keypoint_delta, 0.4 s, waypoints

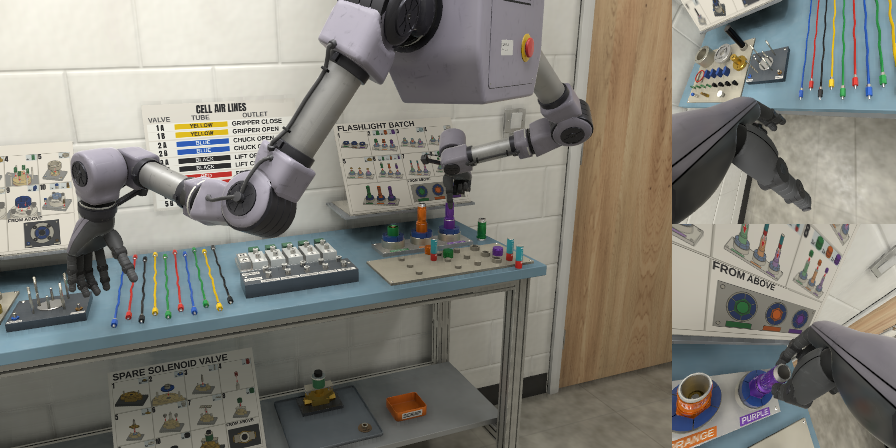R 342 416 1627, -1 100 0, 37 0 93, 10, tips 13 29 124, 22 63 126, 5 43 68, -11 41 60, -27 38 55. L -431 380 963, 32 93 -19, 78 -37 -51, 96, tips 15 12 123, 26 -105 124, 5 -106 125, -16 -106 122, -40 -102 103. Base. Camera 1402, -1 28 96, 100 3 0

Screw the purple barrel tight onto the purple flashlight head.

R496501496494500519508500481t503512497i499488497m500500496r500501497l500501497 L500500500500500500500500500 B500500500
